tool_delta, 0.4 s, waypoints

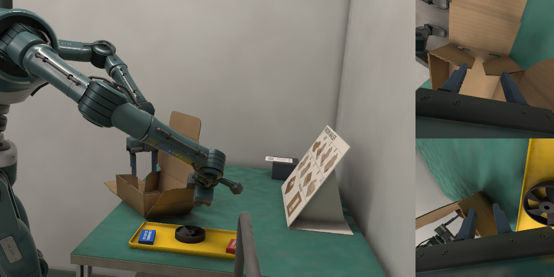R -3 392 1167, -14 65 74, -3 75 -66, 32. L -198 402 1446, 4 100 3, 85 -5 53, 65. Base. Camera 1251, 1 19 98, 100 -6 0

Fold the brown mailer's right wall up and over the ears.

R468444533509494492532 L501499508499500500491 B500500500
